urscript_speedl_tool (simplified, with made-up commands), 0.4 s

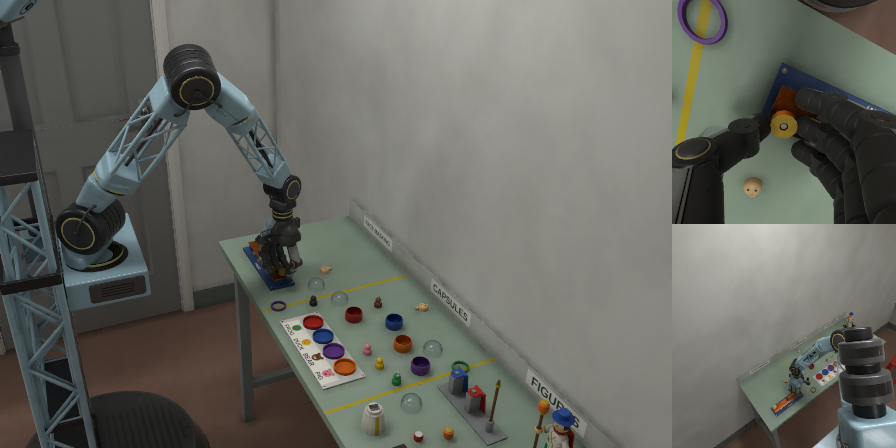R -136 1084 1719, -1 100 1, -72 -1 69, 22, tips 0 -24 176, 30 20 178, 0 21 178, -30 20 178. Base. Camera 1138, 1 47 88, 100 -2 0

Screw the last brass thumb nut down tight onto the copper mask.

speedl(in_tool([0.003, 0.003, 0.000, 0.00, -0.01, 1.81]), a=5)
rq_move(243)
set_thumb([0.000, 0.002, 0.000])
set_index([0.000, 0.000, 0.000])
set_middle([0.000, 0.001, 0.001])
set_ring([0.000, 0.000, 0.000])
set_base([0.000, 0.000, -0.005])
